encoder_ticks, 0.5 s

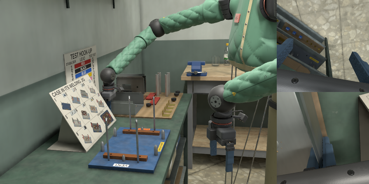R joints 70 56 -101 92 76 -62 65, 745 -414 34, 0 0 -100, 42 91 0, 3. L joints 86 83 -125 129 62 -61 53, 453 456 101, 0 0 -100, 0 100 0, 110. Torso joints 911. Base. Camera 871 1358 583, -16 -96 -24, -98 18 -4
2846,2690,894,3100,2915,1339,2790,3,3022,2995,625,3512,2755,1359,2652,110,911,0,0,2048

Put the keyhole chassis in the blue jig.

2900,2727,915,3166,2935,1267,2799,0,3021,2996,625,3513,2752,1360,2653,110,912,0,0,2048
